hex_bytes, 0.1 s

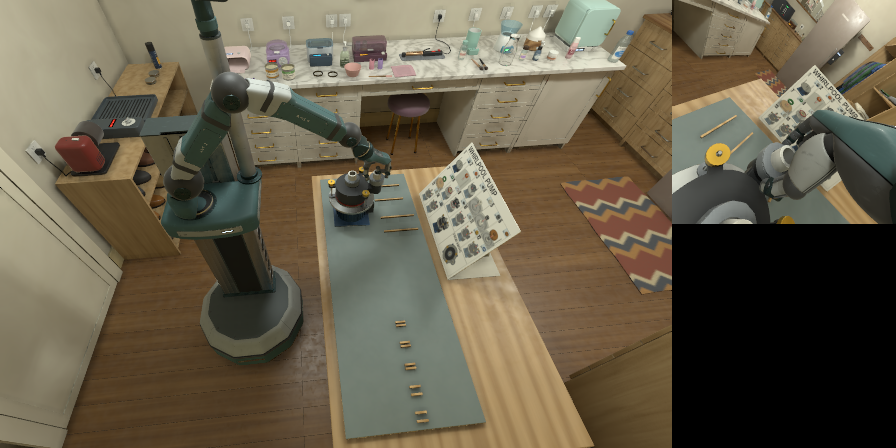R 144 831 887, 0 100 0, 98 0 20, 37, tips 16 12 124, 14 83 125, 6 45 69. Base. Camera 1921, 0 78 63, 100 0 0

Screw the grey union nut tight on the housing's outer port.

80480380D800800800ADD79683C80385C7CC801800800800800800800
